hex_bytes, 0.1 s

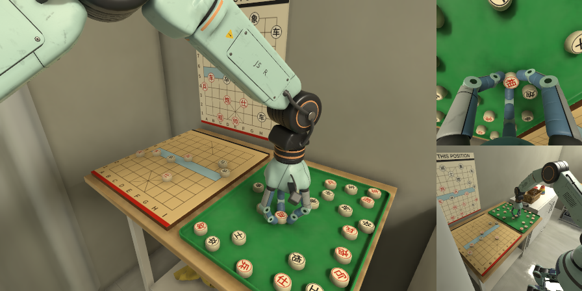R 132 391 443, 0 100 0, -81 0 58, 26, tips 0 -17 147, 20 12 146, -19 11 146. Base. Camera 413, -2 43 90, 100 4 0

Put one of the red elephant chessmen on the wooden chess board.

7FF8017B7800800800ED0800800800800800800800800800800800800
